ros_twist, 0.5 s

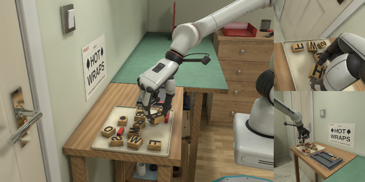R 468 240 871, 0 0 -100, 66 75 0, 22, tips 21 37 176, 22 95 178, 10 64 89, -15 61 79, -31 60 72. Base. Camera 286 1058 1320, 27 -88 -39, -96 -29 -1

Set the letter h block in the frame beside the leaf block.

twist: {linear: {x: 0.073, y: -0.225, z: 0.004}, angular: {x: 0.05, y: -0.06, z: -0.50}}
gripper: {position: 0.007}
thumb: {thumb_x: 0.000, thumb_y: 0.000, thumb_z: 0.000}
index: {index_x: 0.000, index_y: 0.000, index_z: 0.000}
middle: {middle_x: 0.000, middle_y: 0.000, middle_z: 0.000}
ring: {ring_x: 0.000, ring_y: 0.000, ring_z: 0.000}
little: {little_x: 0.000, little_y: 0.000, little_z: 0.000}
cmd_vel: {linear: {x: 0.000, y: 0.000}, angular: {z: 0.000}}
